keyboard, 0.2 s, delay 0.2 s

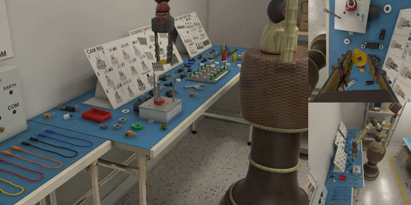R 35 396 1612, 1 100 0, -95 1 32, 38. Base. Camera 615, -1 35 93, 100 2 0

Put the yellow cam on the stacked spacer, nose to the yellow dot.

> x9 B 2 27 0.0
